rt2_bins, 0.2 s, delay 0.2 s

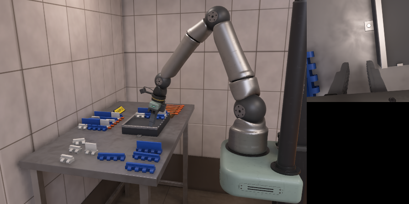R 473 -169 91, 26 -2 -96, -5 -100 0, 28. Base. Camera 149 1017 507, 25 -94 -24, -97 -25 -2

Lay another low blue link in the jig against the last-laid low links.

0 122 167 126 129 128 126 190 128 128 128
